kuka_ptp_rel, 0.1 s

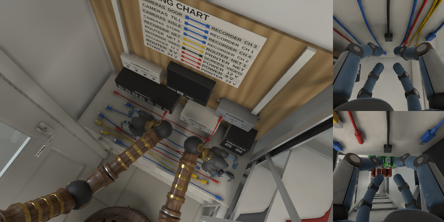R joints -10 19 2 81 -45 -97 38, 703 -345 74, 10 -69 -72, 77 -41 49, 42, tips 0 -31 179, 31 0 179, 0 31 179, -31 0 179. L joints -23 25 0 72 -44 -108 54, 688 188 74, 4 69 -72, -74 -47 -49, 40, tips 0 30 179, 29 0 178, 0 -29 178, -29 0 178. Torso joints 530. Base. Camera 409 -166 1264, 33 17 -93, 48 -88 0

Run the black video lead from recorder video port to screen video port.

R: PTP_REL {A1 0.33, A2 0.14, A3 0.19, A4 -1.33, A5 0.03, A6 0.89, A7 0.76}
R: GRIP(42.1)
L: PTP_REL {A1 0.26, A2 0.07, A3 0.24, A4 -1.28, A5 0.14, A6 0.85, A7 0.86}
L: GRIP(41.7)
